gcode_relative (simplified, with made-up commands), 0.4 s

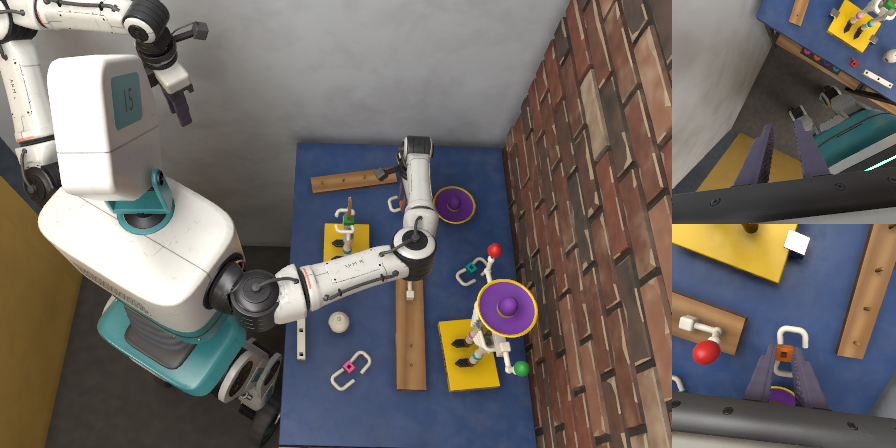R 560 -320 73, 1 0 -100, 76 65 1, 23. L 302 118 456, -1 0 -100, -39 -92 0, 30. Base. Camera -188 -535 1474, 38 22 -90, 51 -86 1

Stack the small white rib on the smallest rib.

T1 G91 G1 X-13.4 Y2.9 Z83.3 A-0.2 B-0.3 C15.8 S0.0
